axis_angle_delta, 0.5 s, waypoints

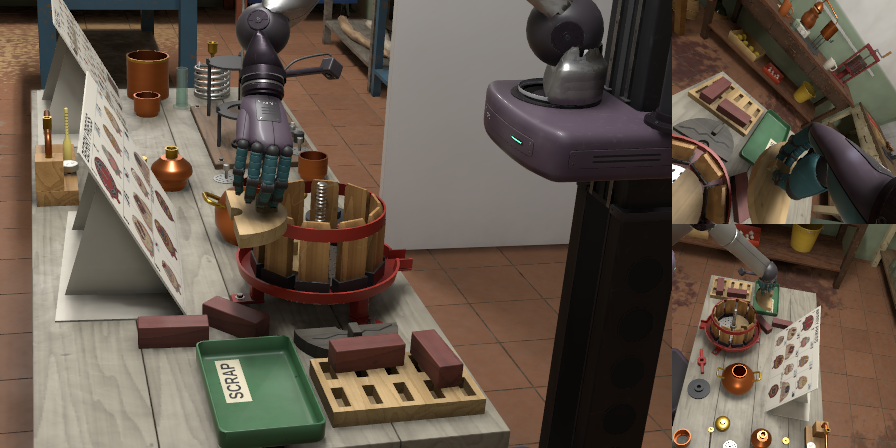R 538 118 221, 11 0 -99, 1 100 0, 9, tips 16 35 124, 21 59 125, 4 59 125, -12 54 121, -28 55 110. Base. Camera 832 1543 799, -25 -89 -39, -97 24 6

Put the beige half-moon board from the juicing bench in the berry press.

position: -15.9 -11.5 2.7; rotation: 0.08 -0.45 0.89 0.5; gripper: 0.0; thumb: 0.1 1.5 -0.5; index: -0.1 -0.8 -0.3; middle: 0.0 -0.7 -0.3; ring: 0.0 0.0 0.0; little: 0.0 0.0 0.0
base: 0.0 0.0 0.0
